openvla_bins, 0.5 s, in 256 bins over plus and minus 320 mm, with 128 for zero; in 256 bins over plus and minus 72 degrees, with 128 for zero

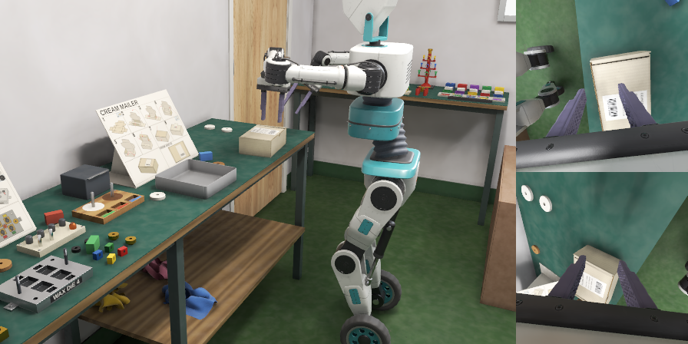R 150 -295 2401, -54 83 12, 82 55 -11, 60. L 56 -224 2180, -5 93 36, -94 -17 30, 60. Base. Camera 696, 1 -94 -34

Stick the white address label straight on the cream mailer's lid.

128 128 128 128 128 128 119 127 124 101 128 128 128 120 128 128 128
